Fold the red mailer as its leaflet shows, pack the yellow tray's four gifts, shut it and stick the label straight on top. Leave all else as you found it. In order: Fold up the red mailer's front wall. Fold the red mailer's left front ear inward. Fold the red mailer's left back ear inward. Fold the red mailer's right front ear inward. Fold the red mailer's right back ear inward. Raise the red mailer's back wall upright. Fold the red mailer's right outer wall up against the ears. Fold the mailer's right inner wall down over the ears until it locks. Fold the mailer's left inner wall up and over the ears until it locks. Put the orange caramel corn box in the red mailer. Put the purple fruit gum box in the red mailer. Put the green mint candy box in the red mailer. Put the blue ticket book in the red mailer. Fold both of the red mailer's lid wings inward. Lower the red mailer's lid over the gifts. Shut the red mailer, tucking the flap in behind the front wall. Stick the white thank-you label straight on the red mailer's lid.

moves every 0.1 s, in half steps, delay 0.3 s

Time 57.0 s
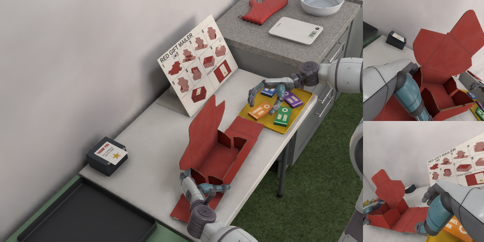C544 R559807587449548428414480547066t521515653i530601654m506601654e704761563 L497814506553539575582500442119t520526646i530368651m506370653e564785364

L500494500
R500500500
hold
hold
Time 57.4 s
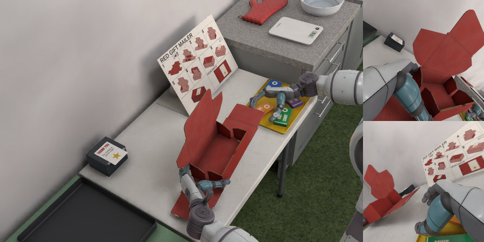C544 R560817588447538424415481550066t521515653i530601654m506601654e697769557 L497807506555530578582500442119t520526646i530367650m506370653e565785365

R479506495500496500500
R451512486500488500500 Li498528506m501513502
R438516466500486500500e439510510
R442514445
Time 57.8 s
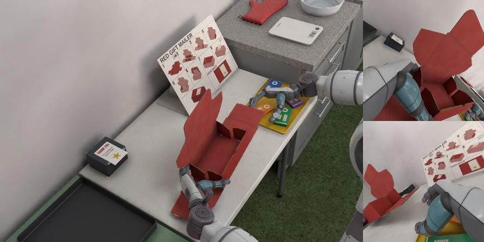C544 R560817588447539424415481549066t521515653i530601654m506601654e697768557 L497807506555530578582500442119t520526646i530367650m506370653e565785365

R457512436 L500506500493500505500
R468504442 L504514499480500515500
R480500465 L502520502469500521500
L500526502465500522500
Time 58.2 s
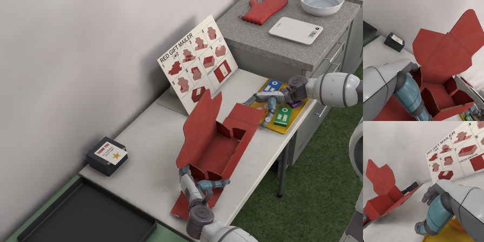C544 R550820582453539421412481543066t521515653i530601654m506601654e687771558 L497807506555530578582500442119t520526646i530367650m506370653e565785365

R498502498 L501530504467500520500
L502532502470500517500
R500498500505500503500 L503530504472500517500
R498492498511498508500i501501500 L502528502472500517500
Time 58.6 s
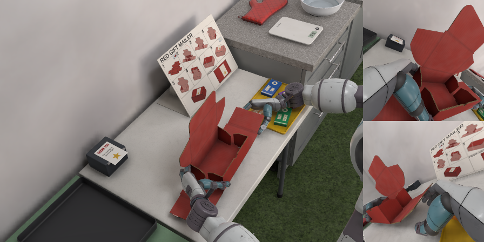C544 R545821573453539421412481544066t521515653i529601654m506601654e687773555 L497812506550549571582500442119t521526646i529367650m508370654e559781361

R495490495514496514500 L503518504478500514500i501527505m498512501
R495490495517494515500i501501501 L500510500
R495490495514494514500
R495488497516494514500e492502499
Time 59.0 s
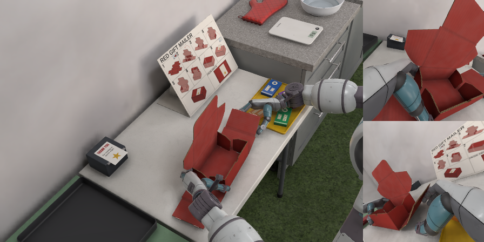C544 R545821574452540422412478543066t521515653i529601654m506601654e686774554 L497818506544566561582498443119t521526646i529370652m508371654e556781361

R496488499516494514500 L502504502
R496488499516494514500
R496488499514494512500
R493486497514492514500
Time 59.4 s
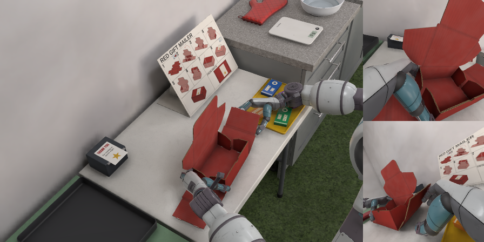C544 R544818573450545426414463535067t521514653i530601655m506601654e685775552 L497819506543569559582498443119t523526646i532371652m508371654e556781362

R493484497516492514500
R493484497516494514500i500501499
R496484499516494512500
R496486499514492512500
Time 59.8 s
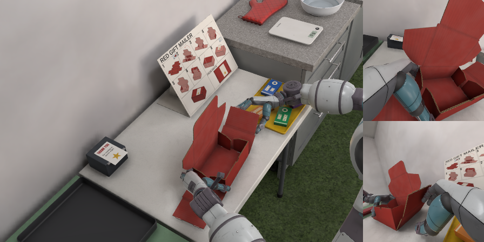C544 R543816572450548428416452527066t521514653i530601655m506601654e682776551 L497819506543569559582498443119t523526646i532371652m508371654e556781362

R494486499516492512500
R494488499516492514500
R494486499516492512500
R494486499516492512500
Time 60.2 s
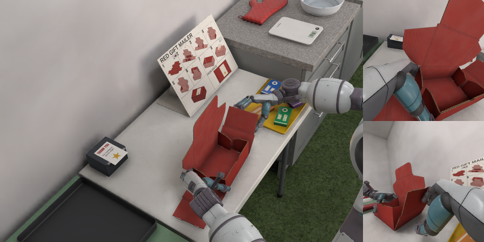C544 R542814572449551431419444518066t521514653i530601654m506601654e681777551 L497819506543569559582498443119t523526646i532371652m508371654e556781362

R491484497516492512500
R491486497516492512500
R494488499511494508500 Lt494481504i499525505
Ri501501501
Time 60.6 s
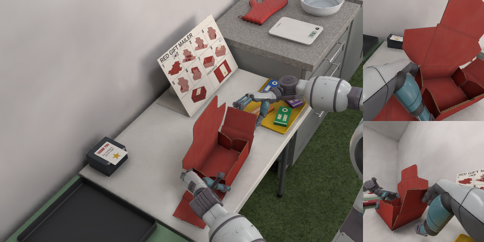C544 R540811572448555435424435505066t521514653i530601654m506601654e678777551 L497819506543569559582498443119t523526646i532371652m508371654e556781362

hold
hold
hold
hold
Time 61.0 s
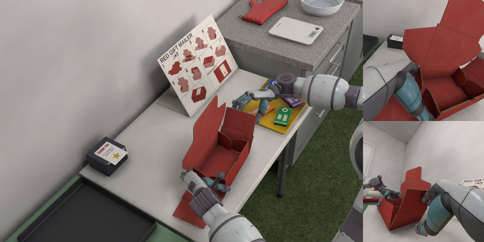C544 R539809572447557437427431499066t521514653i530601654m506601654e677777552 L497819506543569559582498443119t523526646i532371652m508371654e556781362

R500500498i500501500
R500498498e503496506
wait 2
Ri499500499
hold
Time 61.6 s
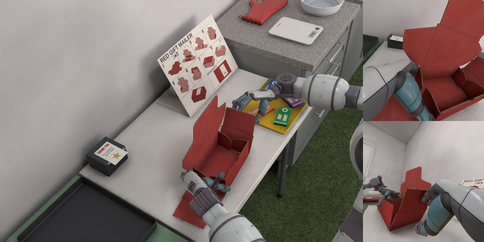C544 R539809572447557437427431499067t521514653i530602655m506601654e677776552 L497819506543569559582498443119t523526646i532371652m508371654e556781362

R496498501502498502500
R490492500505494507500
R484484499510490513500
R480480499510488514500
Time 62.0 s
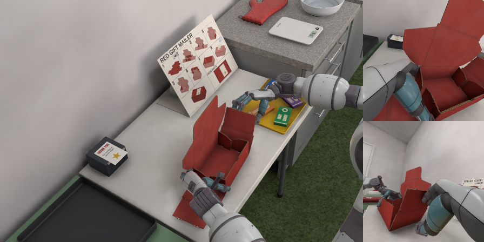C544 R539809572447557437427431498066t521514653i529601654m506601654e677776553 L497819506543569559582498443119t523526647i532371652m508371654e556781362

R477478494513486516500
R470480477518484521500i501504501
R463480459523482527500i502507501
R457486446525482526500i502511501
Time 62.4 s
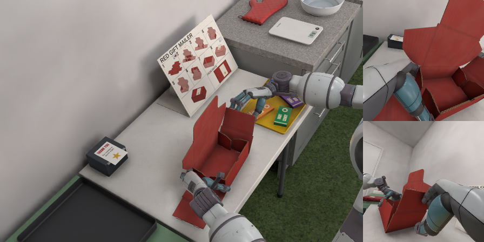C544 R536806572447557437433426490064t521514653i529597654m506601654e673776553 L497819506542569559582498443119t522525647i532371652m508371654e556781362

R454490443525482526500i502511501e450506492
R454498445527482526500i502510501e450504494
R455502447527482526500i501509500e448502492
R460508452524484522500i501507500e452502492 Lt498483504i500524505m500507501
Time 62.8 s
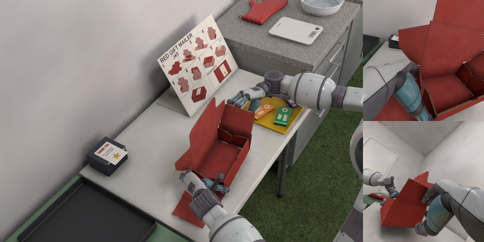C544 R529802564443556440452418469065t521514653i530598654m506601654e662778552 L496819506542569559583498444119t520525646i530371652m508371654e557781362

R461518448523486516500i501503500e460502490 Lt503474506i500517504m500502499
R466526451525492502500i501500501m500502501 Lt504477506i500516504m500499499
R469530448531496489500t500503500i501497500m500498500 Lt504479505i502515504m500498499
R473536446539498477500t500505500i503494501m500495500 Lt503482504i504515504
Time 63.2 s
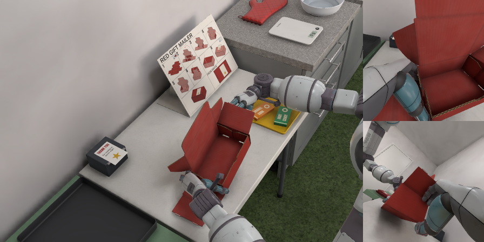C544 R522801559439553441469416456069t521514653i530608654m506600654e654778551 L496820505542569559583497444119t518525646i528370652m506377655e557780361

R474540443546498472500t500505500m501494499 Lt503484504i505514505m501499500
R498502500500500500500t500498500i505490502m501499500 L498502500500500500500m502499499
Ri507489502m501508500
R492506499511502494500i505493501m501511500
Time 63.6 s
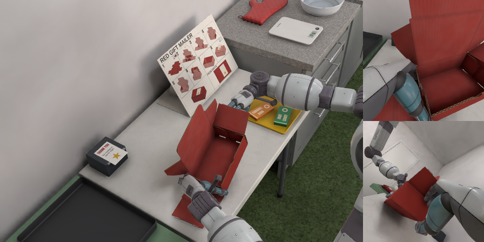C544 R520801557441561447468423445065t521518653i523611653m505596654e653777552 L495820503543569559583494445119t517522647i522367650m504374653e556780360

Ri504496501m500507500 Lt499487503
R496504490
Ri502500501 Lt499489502i503516505
R496508490505500495500i501503500 Lt500492501i503514505m499500501
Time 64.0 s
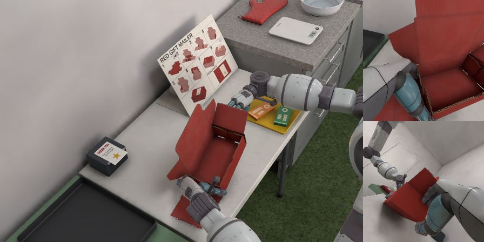C544 R519800558441562448468423445064t521515653i530598654m506602654e653776553 L494821502543568559584493446119t520520648i526365650m506373652e556780360

R501508492498506488500i501505500 Lt500494500i503513504m499499500
R507510493489512480500i501507500 Lt500495500i503513504
R513512494482518475500i500508501 L507498507497502505500t500490502i503516505m499500500
R513512496480518475500i500509501 L507498507495502505500t500482505i502520506m499503501
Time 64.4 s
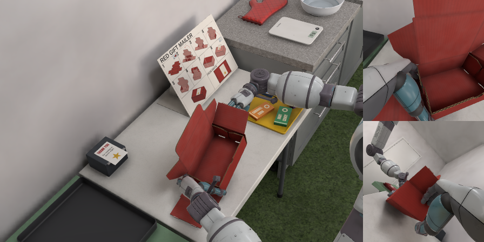C544 R520801558442563449467424444063t521515653i531594654m506602654e654776554 L494821502543568559584494446119t519520648i526364650m506373653e556780360

R516516499480520475500i499510501m500499500 L507498507493502505500t500478505i502523506m499504501
R516516501480520475500i500510500 L505500507493504505500
R516520501480520475500i500510500 L505500507491504508500t500481504i502521505
R516520501478518475500m500499500e538498498 L507500507491502508500t499484503i502519505m499504500
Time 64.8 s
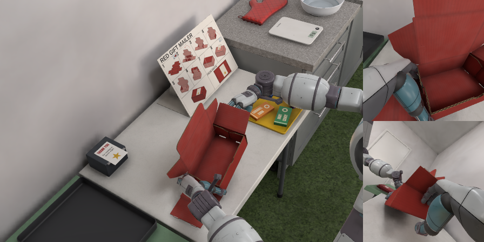C544 R523802557446565447449424459065t521515653i531597655m506603654e660777552 L494820503542570558584494446119t519520648i527366650m506373653e556780360

R517524503478518475500e538498500 L507500507489502508500t499486502i502518505m499503500
R517526505478520475500i500505500e536498498 L508498509489502508500t498487502i502517505
R516530501478520475500e536500496 L505500507487502508500t498488502m500503500
R514528502478520475500i500503500 L505498507487502508500
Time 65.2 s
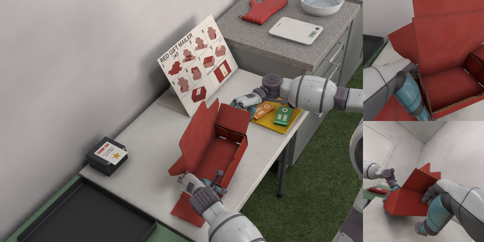C544 R526806558450566443433430477067t521515653i530603655m506602654e667778551 L495820503540575554584494446119t520519648i527366650m506372653e556780362

R514530500476518476500i500502500 L505500507487502508500
R512530500476518476500i500501500 L507498507487502508500
R510528498476518476500 L507498507489502508500
R508528497476518476500i499500500 L507500507489502506500
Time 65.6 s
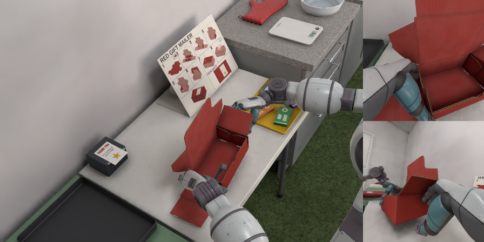C544 R530811559453565440420440497068t521515653i530604655m506601654e674777551 L495820504536581547584493447119t520519649i528365650m506372653e556781364

R507526495476518476500i500499500 L505500507489502506500
R505524493476518476500 L505498507491502506500t497490501i500518505
R505520493474518476500 L505498505493502505500
R502518489474516476500i501500500e518484521 L505500505493502505500m501504501
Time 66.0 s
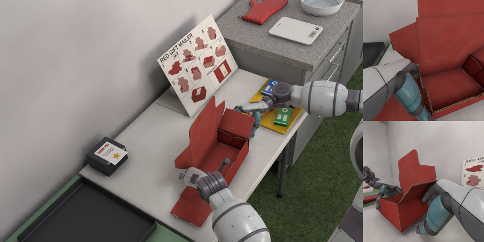C544 R532816558456561434412455517067t521515653i529603655m506601654e679777551 L496820505532586540585493448119t520519649i528365650m506372653e555782367

R500516490476514478500 L505500505493502505500t499488503i500519506
R500514490479510481500 Lt499485503i500520506m501505501
R500514488482506491500 L505500505496504503500t499484504i501521506
R498510488486502498500 Lt499484503i501519505
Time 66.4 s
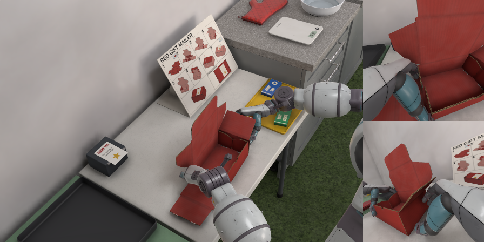C544 R532819557457556429410473534066t521515653i530602655m506601654e683775553 L496820505528589535585493448119t518519648i527365650m507372653e554782369

R498510488 L505502503t500487502i501518505m500503500
Ri501500500 Lt500489502i501516505
Lt500491502m500502500
Lt499491501i502516505
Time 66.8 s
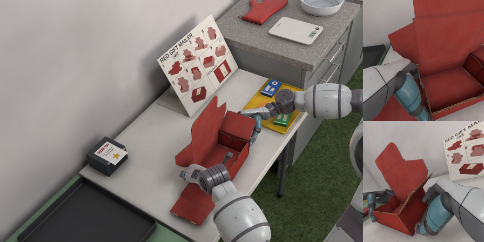C544 R532820556456549425410482541066t521515653i530601654m506601654e683775554 L496820505528590533585493448119t518519648i527366650m507372653e554782370

Ri501500501 Lt500492501i502516505
R496502490 Lt500494502i501509503m499500500
R496502488 Lt500499501i500501501m500499500
R496502487 L505500505502502502500t500500501i500499500
L507500505510502498500t501500500i501499500m501498500
